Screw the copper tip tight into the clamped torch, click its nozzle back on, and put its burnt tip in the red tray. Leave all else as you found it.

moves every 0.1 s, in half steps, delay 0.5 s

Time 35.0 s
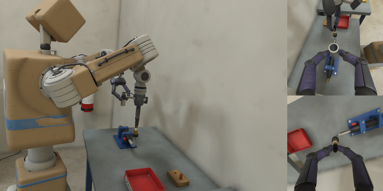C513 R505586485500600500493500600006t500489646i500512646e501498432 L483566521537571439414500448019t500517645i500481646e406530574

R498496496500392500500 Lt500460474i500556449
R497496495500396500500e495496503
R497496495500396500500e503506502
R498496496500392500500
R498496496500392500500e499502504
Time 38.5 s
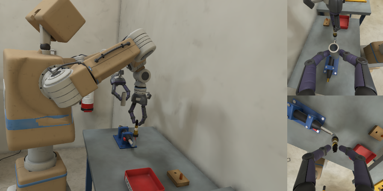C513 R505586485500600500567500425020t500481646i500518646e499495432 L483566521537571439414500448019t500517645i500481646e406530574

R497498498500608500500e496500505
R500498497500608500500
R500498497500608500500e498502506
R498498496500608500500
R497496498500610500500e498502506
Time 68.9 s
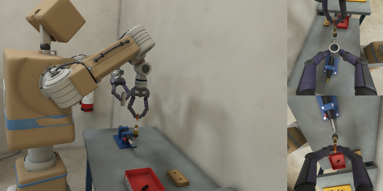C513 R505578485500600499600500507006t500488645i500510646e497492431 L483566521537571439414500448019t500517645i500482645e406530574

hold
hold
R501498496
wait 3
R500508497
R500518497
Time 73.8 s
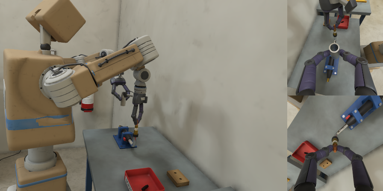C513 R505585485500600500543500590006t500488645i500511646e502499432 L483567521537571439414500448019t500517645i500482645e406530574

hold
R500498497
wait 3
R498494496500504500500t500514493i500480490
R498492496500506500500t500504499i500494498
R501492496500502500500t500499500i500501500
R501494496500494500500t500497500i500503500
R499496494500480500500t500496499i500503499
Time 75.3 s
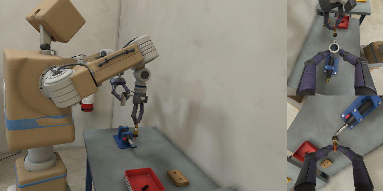C513 R505585485500600500542500591011t500486645i500514646e502499432 L483566521537571439414500448019t500517645i500482645e406530574

R500498497500390500500
R498498496500392500500t500499500
R498498496500392500500e482482506
R498498499500392500500e488490508
R498498499500390500500e498502506
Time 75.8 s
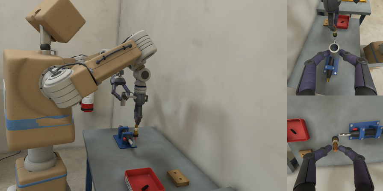C513 R505585485500600500468500595017t500483645i500516646e500496432 L483567521537571439414500448019t500517645i500482645e406530574

R498500496500394500500
R498498496500392500500e499504504
R498496496500392500500e503506502
R500498497500390500500e502506504
R500500497500390500500e501506506
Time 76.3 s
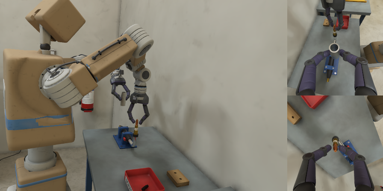C513 R505585485500600500402500521019t500482646i500517646e496491432 L483566521537571439414500449019t500517645i500482645e406529574

R497500498500392500500e501506506
R497498498500390500500e500504503
R500498497500392500500e500504503
R500498497500392500500e500502503
R500498497500392500500e500502503
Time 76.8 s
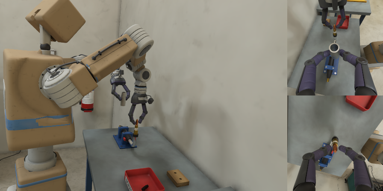C513 R505585485500600500431500428019t500482646i500517646e496491432 L483566521537571439414500448019t500517645i500482645e406530574

R498498496500392500500e500504503
R498498496500388500500e500504503
R498498499502392501500t500504500i500495500e500502503
R498498499502392501500e500504503
R500498497500394500500t500504500i500495500
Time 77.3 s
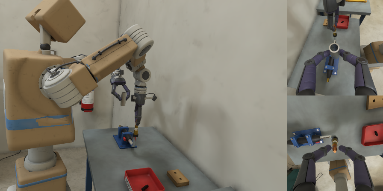C513 R505585485500600500525500403019t500482646i500517646e496492433 L483566521537571439414500448019t500517645i500482645e406530574

R498498496500422500500t500504500i500495500
R498496496500452500500t500499500i500495500
R500498497500474500500t500503499i500495498
R500498497500486500500t500511495i500483491
R497498498500498500500t500519491i500474485
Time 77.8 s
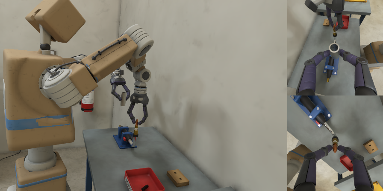C513 R505585485500600500596500472012t500485646i500514647e496491433 L483567521537571439414500448019t500517645i500482645e406530574

R497498498500512500500t500521490i500471483
R497496498500550500500
R500496497501586498500
R500496497501602498500
R500496497500606500500
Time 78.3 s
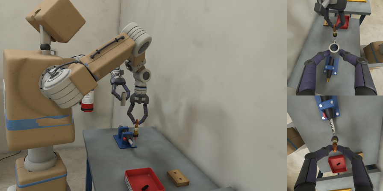C513 R505585485500600500600500507007t500487645i500510646e494490433 L483566521537571439414500448019t500517645i500482645e406530574

R500496497500604500500
R500496497500606500500
R500496497501606498500
R500496497501608498500
R500496497500608500500e506514505
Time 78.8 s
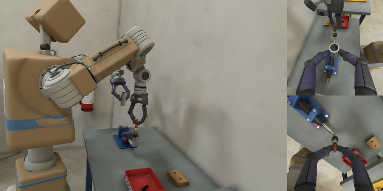C513 R505585485500600500583500445006t500488645i500510646e497493432 L483566521537571439414500448019t500517645i500482645e406530574

R501496498500604500500
R501498496500608500500e505512504
R501496496500608500500e500504503
R501496496500606500500
R501496496500606500500e496498505
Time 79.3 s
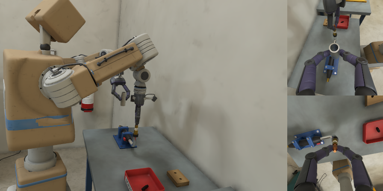C513 R505586485500600500489500401006t500488645i500510646e501499432 L483566521537571439414500448019t500517645i500482645e406530574

R501496496500606500500
R501498496498606499500e496500505
R501498496500608500500e496500505
R499496494500606500500e498500503
R499496494500608500500e498500503
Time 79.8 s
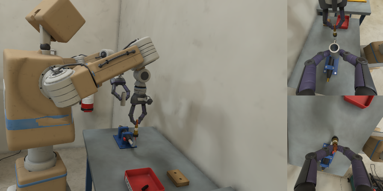C513 R505586485499600500410500456006t500488645i500511646e502500432 L483566521537571439414500448019t500517645i500482645e406530574

R499496494500606500500
R499496494500604500500e496498505
R499498494500606500500
R499496494500608500500e498502506
R498496496500606500500e498502506
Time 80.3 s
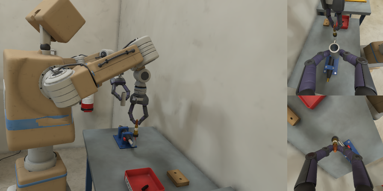C513 R505586485500600500415500552006t500489645i500511646e502500432 L483567521537571439414500448019t500517645i500482645e406530574

R498498496500606500500e496500505
R498498496500600500500
R498496496500564500500
hold
R498496496500504500500
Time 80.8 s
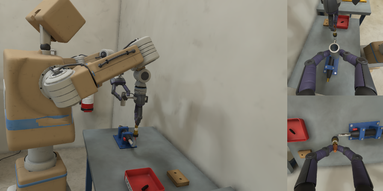C513 R505586485500600500487500599006t500489645i500511646e502500432 L483566521537571439414500448019t500517645i500482645e406530574

hold
hold
hold
hold
hold
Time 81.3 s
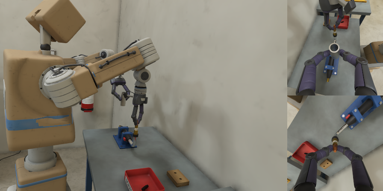C513 R505586485500600500544500590006t500488645i500511646e503501432 L483566521537571439414500448019t500517645i500482645e406530574

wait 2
R497496495500504500500t500510495i500484493
R497496495500506500500t500499500i500499500
R498496496500500500500t500498500i500502500
R498496496500492500500t500496500i500503500
R498496496500480500500t500496500i500503499
R498498496500464500500t500498500
R498498499500434500500t500499500e492490504
R498498499500408500500
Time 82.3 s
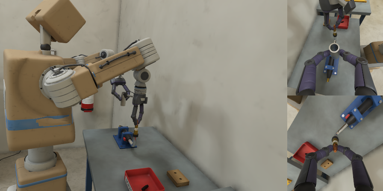C513 R505586485500600500546500589007t500488645i500512647e503501432 L483567521537571439414500448019t500517645i500482645e406530574

R498498496500396500500t500499500i500502500e486482504
R498498496500392500500
R500496497502392501500t500498501
R497498498500390500500e483482505
R498498499500392500500
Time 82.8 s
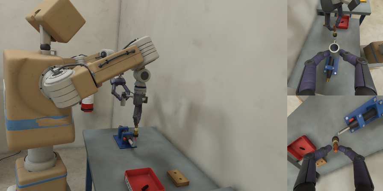C513 R505585485500600500516500599016t500484645i500516646e502499432 L483566521537571439414500449019t500517645i500482645e406530574

R500496497500392500500
R500498497500392500500
R498498496500392500500e498500503
R498498496500390500500e503506502
R500498497500392500500e503506502
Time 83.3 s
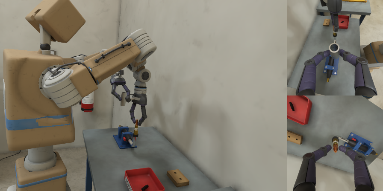C513 R505586485500600500425500566019t500482646i500517646e498494432 L483567521537571439414500448019t500517645i500482645e406530574

R498498499500392500500
R497498498500390500500e500504503
R498496496500392500500
R500498497502392501500e502504501
R500498497500392500500e503506502
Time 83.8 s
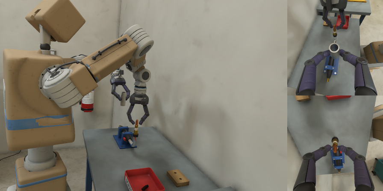C513 R505585485500600500404500470020t500481646i500518646e496492433 L483566521537571439414500448019t500517645i500482645e406530574

R500498497500392500500e503506502
R497496498500392500500e500504503
R497498498500390500500e500504503
R500498497500390500500e500504503
R500498497500390500500t500506500i500496501
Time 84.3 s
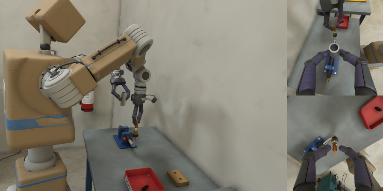C513 R505585485500600500475500403020t500481646i500518646e496491433 L483566521537571439414500448019t500517645i500482645e406530574

R498498496502390501500e500502503
R498496496500394500500t500506499i500496500
R500498497500422500500t500506500i500494500
R500498497500450500500t500501500i500494500
R500498497500472500500t500501499i500498499
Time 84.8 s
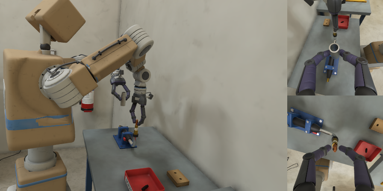C513 R505585485500600500570500428020t500481646i500518646e496492433 L483566521537571439414500448019t500517645i500482645e406530574

R500498497500486500500t500509495i500488494
R498498496502498501500t500518491i500477487
R498496496502514501500t500522489i500470483
R500496497500550500500
R500496497500586500500
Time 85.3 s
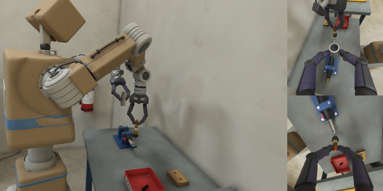C513 R505585485500600500600500501009t500487647i500513648e494490433 L483566521537571439414500448019t500517645i500482645e406530574

R500496497501602498500
R500496497501604498500
R500496497500608500500
R500496497500608500500
R500496497500606500500
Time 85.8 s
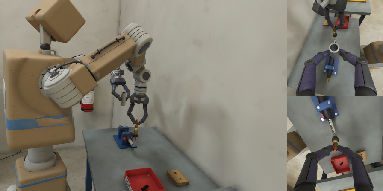C513 R505586485500600500598500481006t500489646i500511646e496492433 L483566521537571439414500448019t500517645i500482645e406530574

R501496496500604500500
R501496496500608500500
R501496496500606500500e506516505
R501496496500606500500
R499496494498606499500e496500505
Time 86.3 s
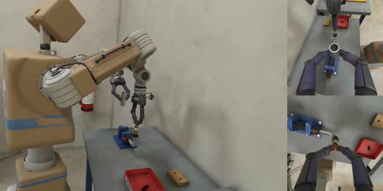C513 R505586485500600500546500411006t500489646i500511646e500496432 L483566521537571439414500448019t500517645i500482645e406530574

R499496494500606500500
R499496494500606500500e496498505
R499496494500608500500e496498505
R499496494500606500500e496500505
R499496494500608500500e496500505
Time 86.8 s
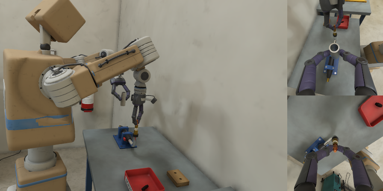C513 R505586485500600500451500413006t500489646i500511646e503501432 L483567521537571439414500448019t500517645i500482645e406530574

R498496493500604500500e496500505
R498496493500606500500e498502506
R498496493499606502500e499504504
R497496495499606502500e496500505
R497496495500606500500e496500505
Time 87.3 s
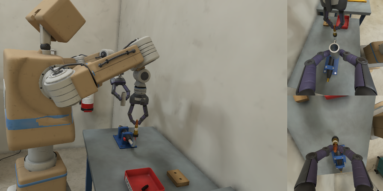C513 R505586485500600500400500495006t500489646i500511646e502500432 L483567521537571439414500448019t500517645i500482645e406530574

R497496495500606500500e498500503
R497496495500604500500
R498496496500604500500e499502504
R498496496500600500500
R498496496500564500500
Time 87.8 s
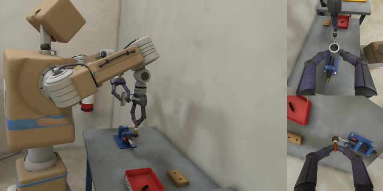C513 R505586485500600500441500581006t500489645i500511646e502500432 L483567521537571439414500448019t500517645i500482645e406530574

hold
hold
hold
R498496496500504500500t500510495i500484493
R497496498500506500500t500499500i500499500e495496503
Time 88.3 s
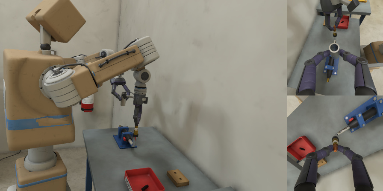C513 R505586485500600500534500594006t500489645i500511646e503501432 L483566521537571439414500449019t500517645i500482645e406530574

R498496496500502500500t500498500i500502500e492492504
R498496496500492500500t500496500i500504500
R498498496500480500500t500495500i500505500
R497498498500464500500i500505499 Li500555451
R498498499500434500500i500503500
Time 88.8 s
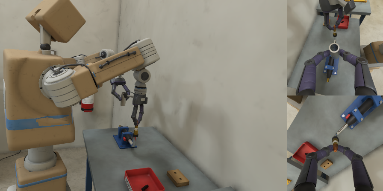C513 R505586485500600500545500589007t500489646i500512646e503501432 L483567521537571439414500448019t500517645i500482645e406530574

R500498497500406500500t500499500i500501500
R498498496502394501500e488482503
R498496496502390501500
R498496496500392500500
R498498499501390498500
